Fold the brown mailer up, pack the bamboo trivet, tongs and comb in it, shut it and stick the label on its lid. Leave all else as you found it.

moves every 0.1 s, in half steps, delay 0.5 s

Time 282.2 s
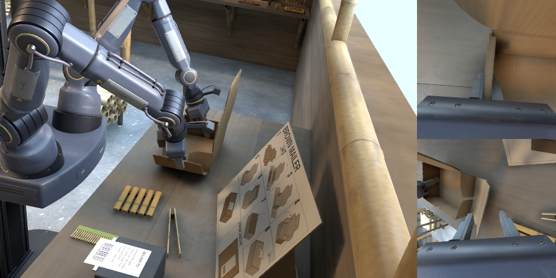C527 R501647497519582554509553416050e429555444 L523672589545589490478500402009e457553601

R513490575512500496500
R513486573512500498500 L499498496
R511482565512498498500
R511480559512498496500
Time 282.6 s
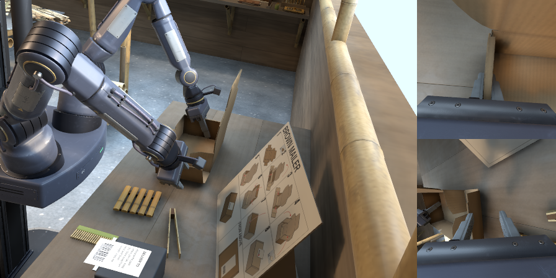C527 R504661497529575559485564425050e435563436 L523673589545589490479500402009e457553600

R509484551510500497500
R507488551
R506492554497502496500
R507500560489504495500
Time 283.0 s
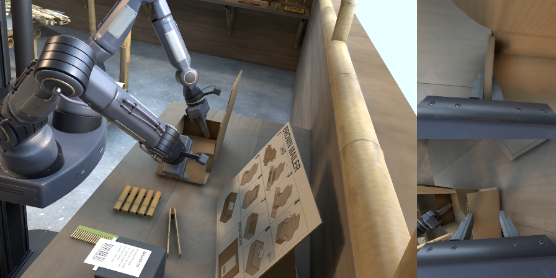C527 R508661513532568566485572433050e442569436 L523673589545589491479500402009e457553600

R505508560481506497500
R505516562475506497500
R505522560471504498500
R501526552470504500500e502466641
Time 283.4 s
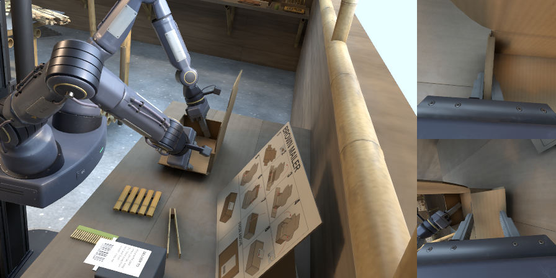C527 R510657522534565568486575436051e446571438 L524673590545589491480501402009e458553600

R500530544466504501500e495478646
R499536538465502499500
R499544536463502497500
R499550533463502497500
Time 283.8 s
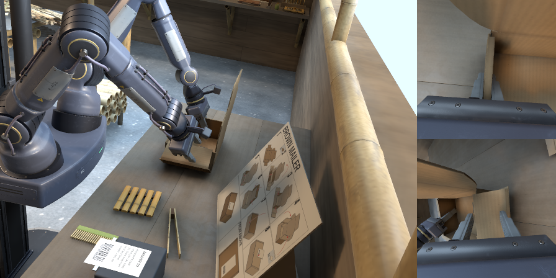C527 R511656528539576552483562423051e446558458 L524673591545589492480501402009e458553601

R498558529465502499500
R504500499502500500500 L500500500500500500500
L500500502
R501486494504500497503
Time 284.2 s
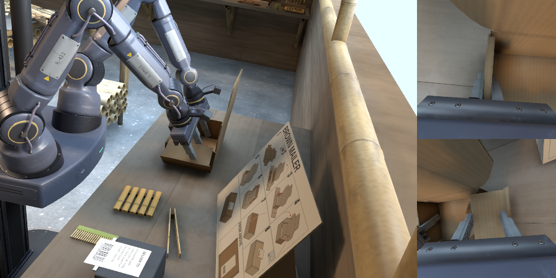C527 R512657531541587526480536409053e440549490 L524673591545589491480501402009e458553601

hold
hold
hold
hold
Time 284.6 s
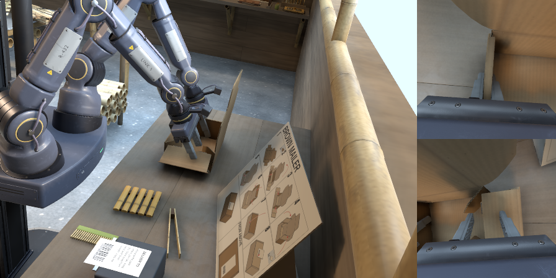C527 R513658532542589516480527406050e436550504 L524673591544589491480500402009e457553600

R490460501500500500497
R482420499502500500500
R474404486510498501500
R470424462517496504500
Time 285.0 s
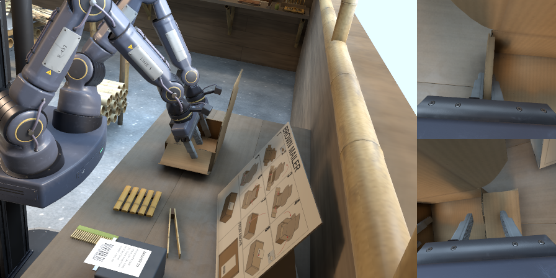C527 R513657532542589518480528406053e436549503 L524673591544589491480500402009e457553600

R469452436521496505500
R464476418523496507500
R467496412523494507500
R471508409523494505500
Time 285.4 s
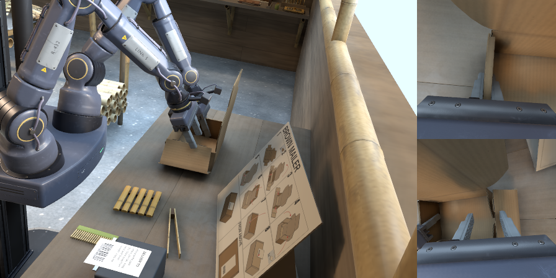C527 R510647532543588519480530407050e430546500 L524673591544589491480500402009e457553601

R482528416523494505500
R493550424523494505500
R504570443523494507500
R511584464523496505500
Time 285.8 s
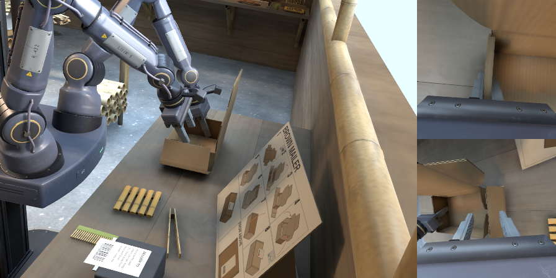C527 R504638519538586534482543412050e423542479 L524673591544589491480500402009e457553600

R517592492517496504500e589558461
R518588512510498503500e583558474
R510554515
hold
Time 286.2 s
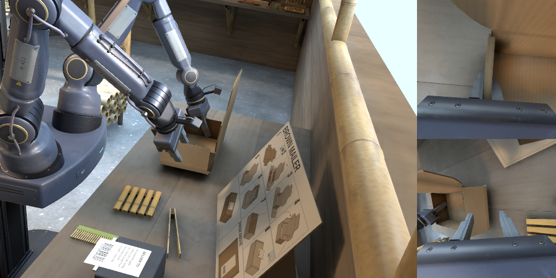C527 R501645502534580549484557419050e423545460 L524673591544589491480500402009e457553601

hold
hold
R512504531514498496500 L500500500
R523508561527498494500
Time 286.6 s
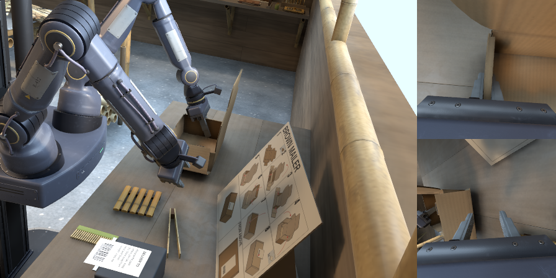C527 R505664501530575559483565426050e440556452 L524673591544589491480500402009e457553601

R522508568535498493500
R515500561537500493500
R512496553531500493500
R509492549525500494500
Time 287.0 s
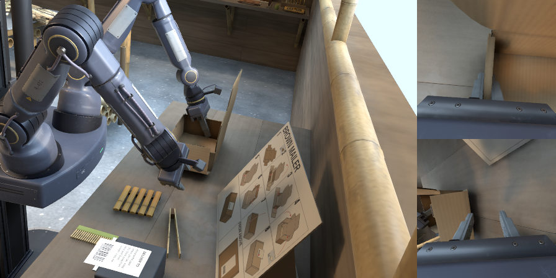C527 R505664502531575559484565426050e442558451 L524673591544589491480500402009e457553601

R506484544518500495500
R505476538
R505472536500500500500
R505472532492500501500
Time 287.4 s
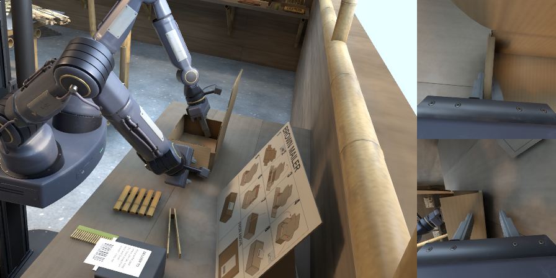C527 R509666515533557576488582444050e449570442 L524673591544589491480500402009e457553601

R504478530484502502500
R504484530476504501500
R504490530468506503500
R502496528464506501500
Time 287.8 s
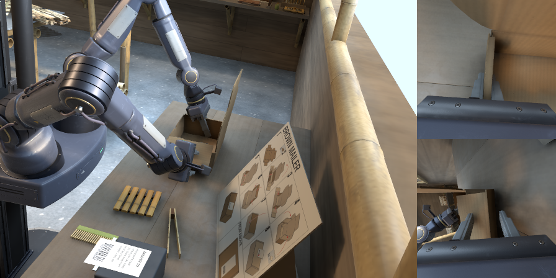C527 R511662524534548581490587452050e453578438 L524673591544589491480500402009e457553601

R501498524464506499500
R503502518464506499500
R502504514464508499500
R502506512463508497500
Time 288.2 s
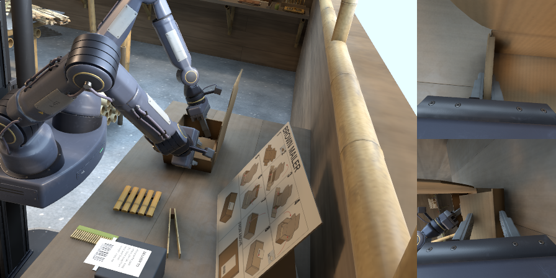C527 R512658530535559573488580442050e452569447 L524673591544589491480500402009e457553600

R499512510459508498500
R499518508457506498500
R499522506453504497500
R500526500453504497500
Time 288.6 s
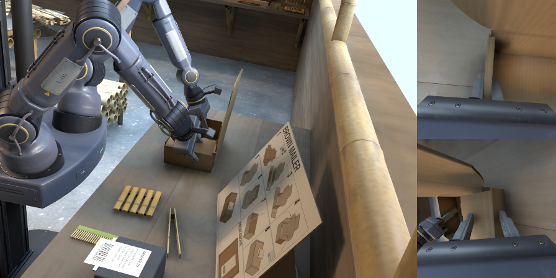C527 R513658534537575554484562424050e449557470 L524673591544589491480500402009e458553600

R500528498455504496500
R499528496457504494500
R497530492463502493500
R497526490471502494500
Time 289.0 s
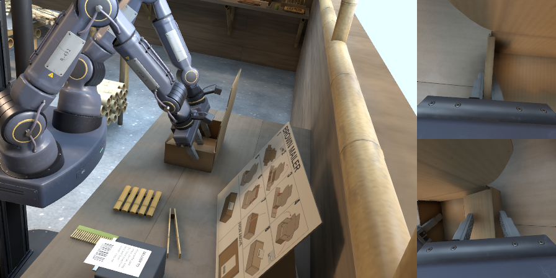C527 R514661537541587529481539410050e440552501 L524673591544589491480500402009e458553600

R499516490483500496500
hold
hold
hold
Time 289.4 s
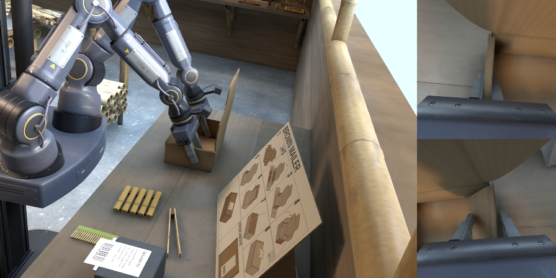C527 R514666537543590504480514403050e430561531 L524673591544589491480500402009e458553600

R494500489500500500460
R493502481500500500460
R495500482500500500460
R499498492500500498460
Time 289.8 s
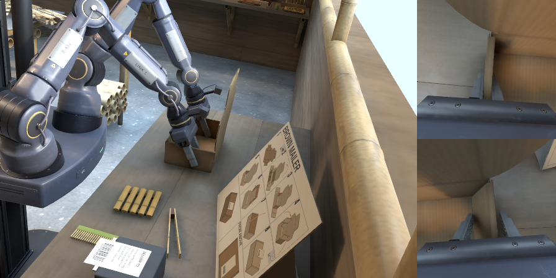C527 R514669536546588492480501402050e426568542 L524673591544589491480500402009e458553600

hold
R497500490498502500500
hold
hold
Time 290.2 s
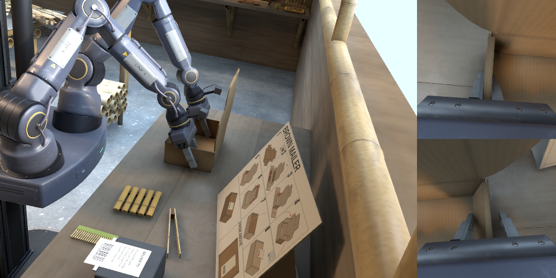C527 R513670534546588492480501402041e426567540 L524673591544589491480500402009e458553600

hold
hold
hold
hold
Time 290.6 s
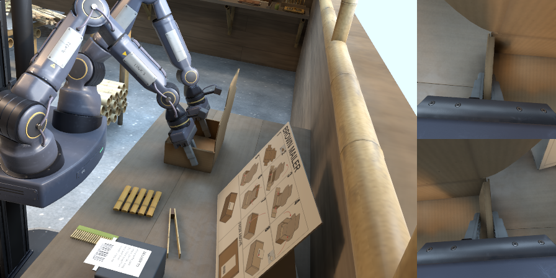C527 R513669534547588493480503402022e427566540 L524673590544589491480500402009e458553600

R497510494
R497516496
R497524496
R497532496
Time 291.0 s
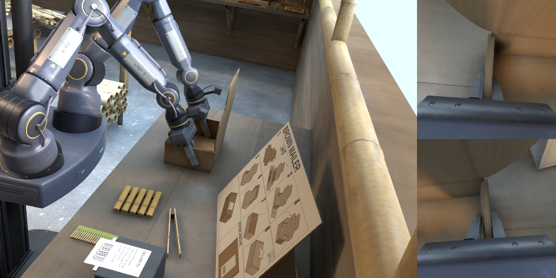C527 R513669534547588493480503402017e427566539 L524673591544589491480500402009e458553600

R497538496
R497542496
R497544494
R497544496
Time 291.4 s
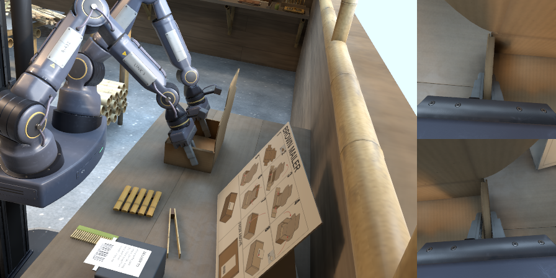C527 R513669534547588493480503402016e427566540 L524673591544589491480500402009e458553600

R495544497
R497546496
hold
R497544496
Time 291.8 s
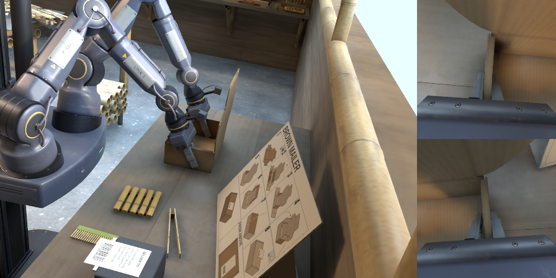C527 R513672533548587491480502402016e427568541 L524673591544589491480500402009e458553600

hold
R497540496
R497524496
R497508496
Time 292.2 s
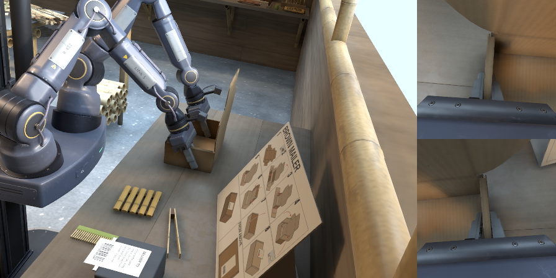C527 R513672533547588492479502402015e428568541 L524673591544589491480500402009e458553600

R497504496e497506508
hold
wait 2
R497498496
R497494496
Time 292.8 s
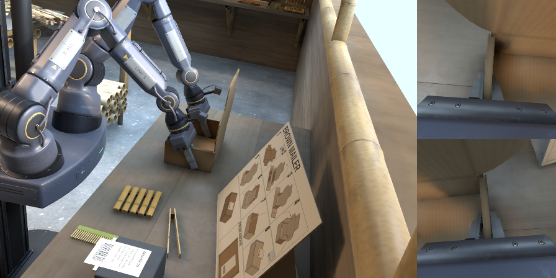C527 R513672533546588492480502402015e428568540 L524673591544589491480500402009e458553600

R499492496
hold
hold
hold
hold
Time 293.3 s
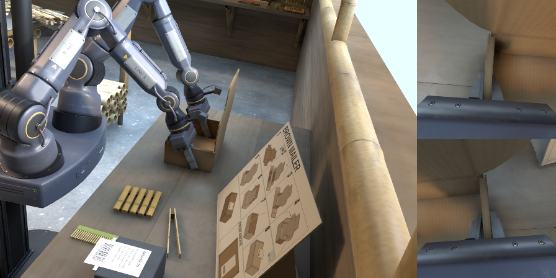C527 R513672533546589492479502402015e428568541 L524673591544589491480500402009e458553600

R500504498
R500512498
R498516498
R498524498
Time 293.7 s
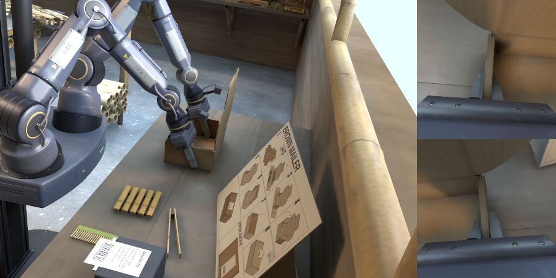C527 R513672533545589491480501402010e427568541 L524672591544589491480500402009e457553601

R498530498
R498536498
R498540498
R498542498
hold
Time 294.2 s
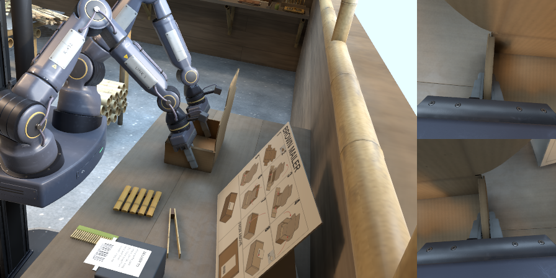C527 R513672533545589492480501402010e428568541 L524673591544589491480500402009e458553600

hold
hold
R499536496
R499520496
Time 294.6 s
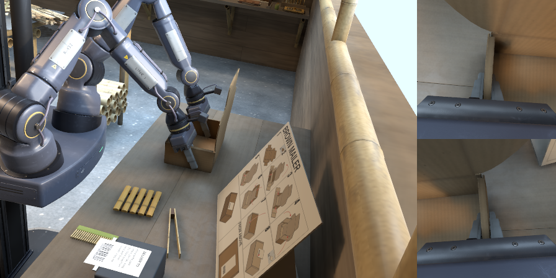C527 R513673533545589492480502402011e429568541 L524673591544589491480500402009e458553600

R499504496
R500500498
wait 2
R500496498497500494497
R500492498497500494497
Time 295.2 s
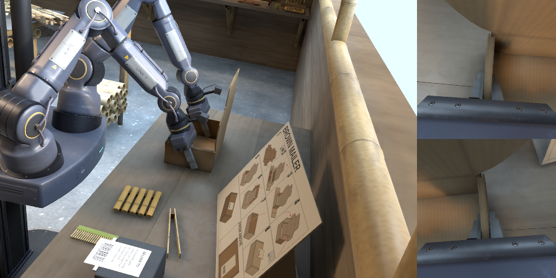C527 R513673533544589492480501402011e429568540 L524673591544589491480500402009e458553600

hold
hold
R500498498499500496497
R500498498499500496497
R500498498499500496497
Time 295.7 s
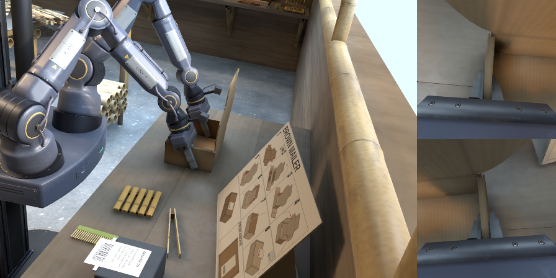C527 R513672533544589492480501402011e428568540 L524673591544589491480500402009e457553600

R500498498499500496497
hold
R500498498499500496497
hold
hold
R499498496495500497500
R499496496492500497500
R500496498493500497497
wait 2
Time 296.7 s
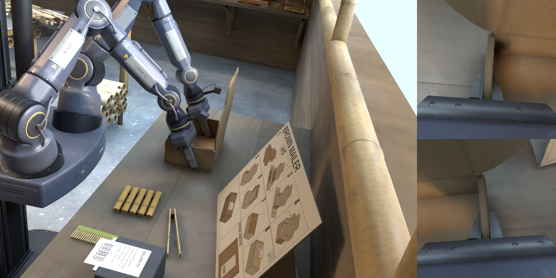C527 R513672533545589491480501402010e428568541 L524672591545589491480500402009e457553601

R500500498497502496500
hold
R500506498
R500512498
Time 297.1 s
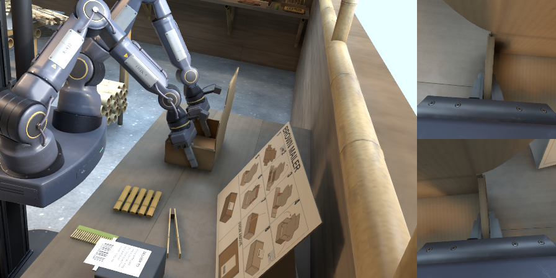C527 R513671533545589489480498402009e427569542 L524672591545589491480500402009e457553601

R497518496
R497522496
R497528496496502499504
R497534496
R497538496
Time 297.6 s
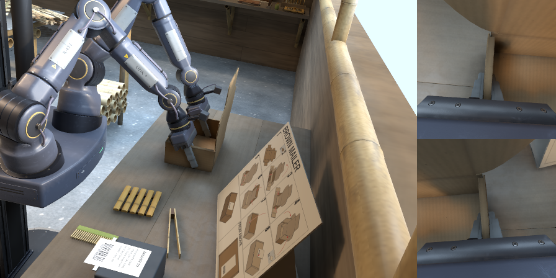C527 R513672533545589490481498402009e427569542 L524672591545589491480500402009e457553601

R497540496
hold
hold
hold
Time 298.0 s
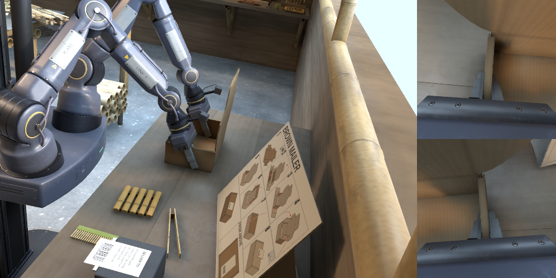C527 R513673533545589490480499402010e428569542 L524673591544589491480500402009e458553600

R497534496
R497518496
R497502496
R497498496
hold
